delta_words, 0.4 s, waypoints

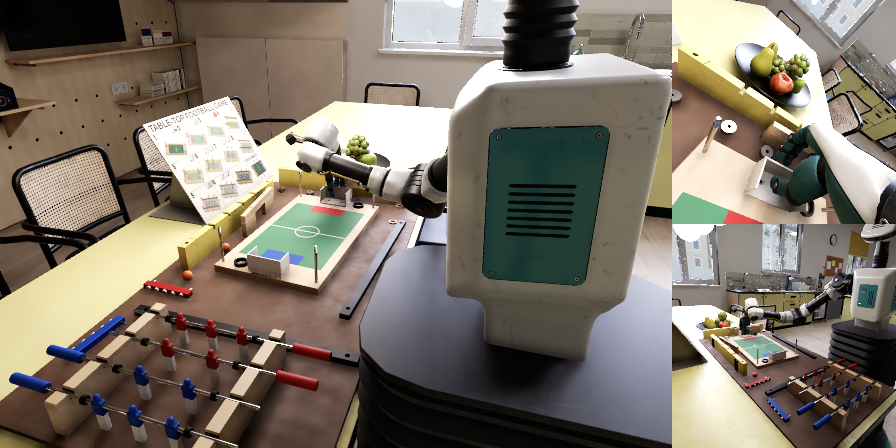R 1 475 1181, 2 100 5, 44 -5 90, 22, tips 15 28 124, 24 65 126, 6 65 125, -10 41 62, -22 40 56. Base. Camera 1286, 0 45 90, 100 0 0

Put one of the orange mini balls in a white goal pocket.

R up 32 close 1t500500500i500500500m500501500r500499504l500500503 B500500500
